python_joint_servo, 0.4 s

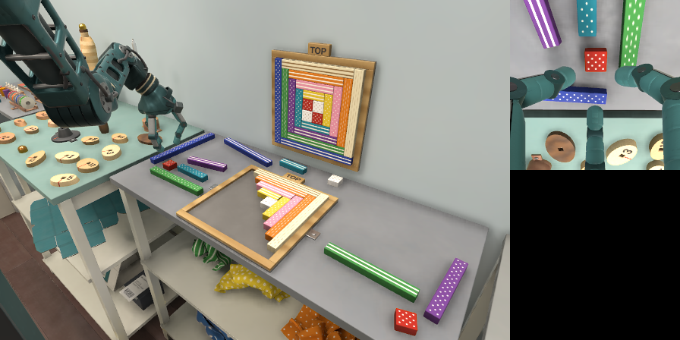R joints -74 27 72 -39 -89 -107, 273 432 83, 1 -1 -100, -100 2 -1, 45, tips 0 -30 152, 27 15 152, -27 15 153. Torso joints 757. Base. Camera 216 -421 472, 31 80 -52, 93 -38 -3
arm.servo_j([-1.299, 0.478, 1.260, -0.679, -1.545, -1.876])
arm.gripper.move(0.045)
arm.move_thumb(0.000, -0.030, 0.152)
arm.move_index(0.027, 0.015, 0.152)
arm.move_middle(-0.027, 0.015, 0.153)
torso.move(0.757)
base.move(0.000, 0.000, 0.000)

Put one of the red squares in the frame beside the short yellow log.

arm.servo_j([-1.298, 0.479, 1.268, -0.679, -1.552, -1.882])
arm.gripper.move(0.044)
arm.move_thumb(0.000, -0.031, 0.152)
arm.move_middle(-0.027, 0.016, 0.152)
torso.move(0.735)
